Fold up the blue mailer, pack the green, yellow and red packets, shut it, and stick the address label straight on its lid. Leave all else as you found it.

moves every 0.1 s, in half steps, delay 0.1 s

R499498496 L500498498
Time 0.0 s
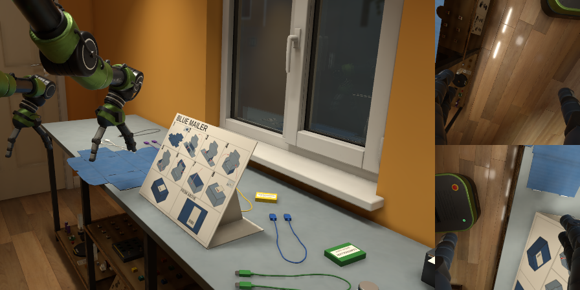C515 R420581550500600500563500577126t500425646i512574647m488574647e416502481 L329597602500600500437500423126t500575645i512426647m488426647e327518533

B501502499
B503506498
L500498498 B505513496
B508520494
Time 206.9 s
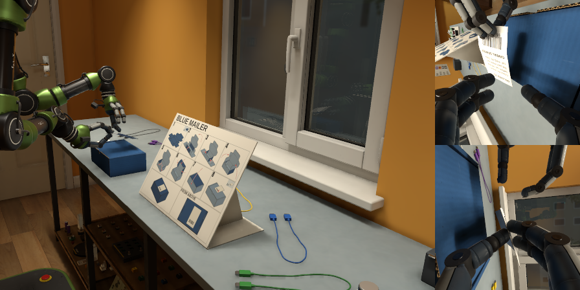C515 R397587623569509572507400505000t500495644i512508646m488513645e360553498 L402583649545557432468582548033t500526646i512476647m488476647e312558634

Rt500504498
hold
hold
R498498500
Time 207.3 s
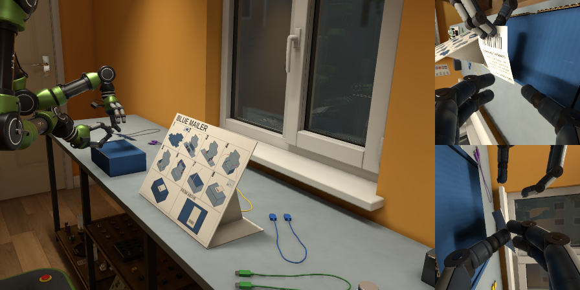C515 R397586623569509572507400505000t500495644i512507646m488512645e360553498 L402583649545557432468582548033t500526646i512476647m488476647e312558634

hold
hold
R498502502508498515500
R500504502514496530500
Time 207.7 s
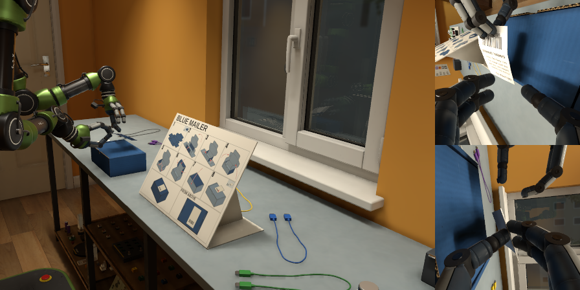C515 R397586623569509572508400504000t500495644i512507646m488512645e360553498 L402583649545557432468582548033t500526646i512476647m488476647e312558634

R500506502520496543500
R502504502521496546500
R500504502517496533500
hold
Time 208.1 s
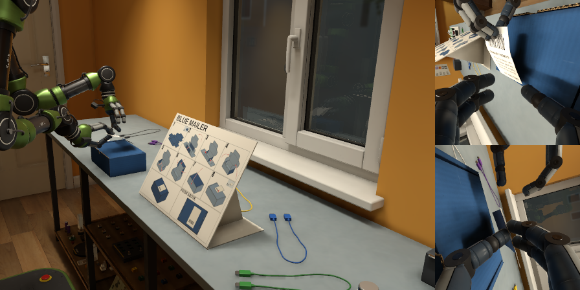C515 R397588624564517575532405494000t500495644i512507646m488512645e354552496 L402583649545557432468582548033t500526646i512476647m488476647e312558634

hold
R498498500502500502500
Rm500498500
hold
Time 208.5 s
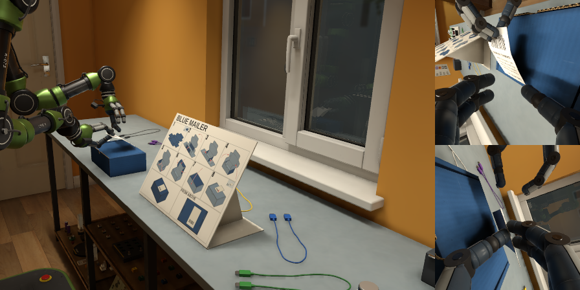C515 R397588624564517575533406493000t500495644i512507646m488512645e354552496 L402583649545557432468582548033t500526646i512476647m488476647e312558634

R498500500500500502500i500496498
R498508500497500506500
R498516498492500511500m500497499
R495522495487500516500i500496499
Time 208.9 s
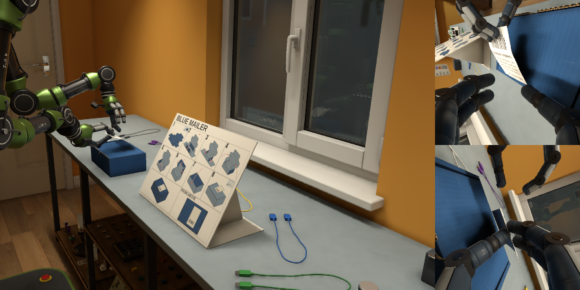C515 R397589624563521575537407495000t500495644i512507645m488513646e353552497 L402583649545557432468582548033t500526646i512476647m488476647e312558634

R491524493485500522500 L499500494
R491524495479500529500 L506504462
R493524495477502535500 L515510427
R496520497471500542500t500504498 L528518397
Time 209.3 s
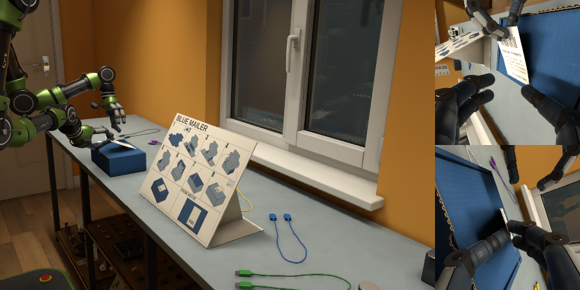C515 R396593623560535572548412503000t500495644i512507646m488512646e352553499 L403583645545557432468582548033t500526646i512476647m488476647e311558633

R498516500469500546500 L537526386
R502512502469500548500t500505498i500495498 L531536403
R503508505469500546500t500506498i500494498m500496499 L520544432
R503504505477500533500t500507497i500493497 L508546463
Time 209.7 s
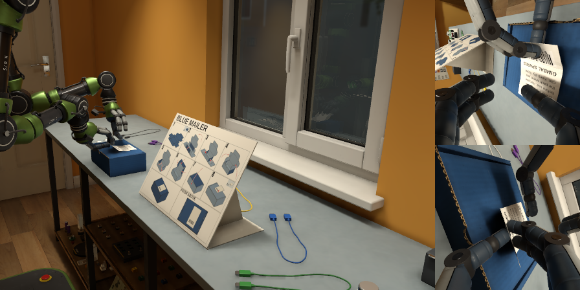C515 R396596623548560564568428516000t500495644i512507646m488512646e351556510 L408588630545558432468582548033t500526646i512476647m488476647e309559629

R500502502487500520500m500495498 L500546484
R498500500t500506497 L497542493
Rt500504498i500495498m500497499 L494538497
L496526497
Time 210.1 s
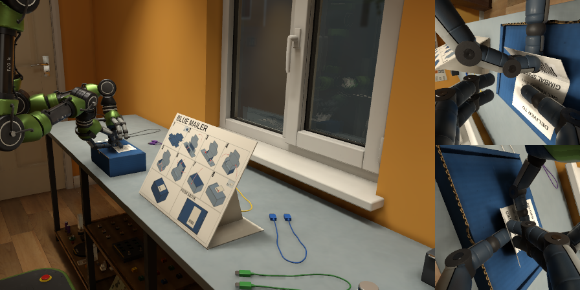C515 R396597623543568560574436520000t500496644i512507646m488512646e351557514 L408595628545557432468582548031t500524645i512476647m488476647e308559628

L496518497500498500500
Rt500506498i500494498m500496499 Lt500506502
Rt500507497 Lt500508502
Rt500508496i500493497m500495498 Lt500510502
